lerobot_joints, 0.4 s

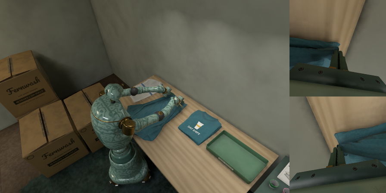R joints 80 3 -73 31 59 -42 -45, 794 -89 40, 71 16 -69, -70 1 -72, 2. L joints 82 0 -76 26 65 -39 -51, 797 81 40, 70 -18 -69, 70 -2 72, 3. Torso joints 265. Base. Camera -147 -1110 1428, 33 67 -67, 82 -55 -14
{"right_j1.pos": 80.5, "right_j2.pos": 2.6, "right_j3.pos": -72.9, "right_j4.pos": 30.9, "right_j5.pos": 59.2, "right_j6.pos": -42.0, "right_j7.pos": -45.3, "right_grip.pos": 2, "left_j1.pos": 81.9, "left_j2.pos": 0.0, "left_j3.pos": -76.3, "left_j4.pos": 25.7, "left_j5.pos": 64.7, "left_j6.pos": -39.2, "left_j7.pos": -50.9, "left_grip.pos": 3, "t1.pos": 264.7, "forward.pos": 0.0, "left.pos": 0.0, "turn_left.pos": 0.0}

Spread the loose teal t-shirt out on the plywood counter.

{"right_j1.pos": 80.1, "right_j2.pos": 0.8, "right_j3.pos": -72.9, "right_j4.pos": 27.7, "right_j5.pos": 59.1, "right_j6.pos": -40.0, "right_j7.pos": -47.0, "right_grip.pos": 0, "left_j1.pos": 81.7, "left_j2.pos": -3.3, "left_j3.pos": -75.4, "left_j4.pos": 19.5, "left_j5.pos": 66.1, "left_j6.pos": -36.5, "left_j7.pos": -55.6, "left_grip.pos": 0, "t1.pos": 264.7, "forward.pos": 0.0, "left.pos": 0.0, "turn_left.pos": 0.0}
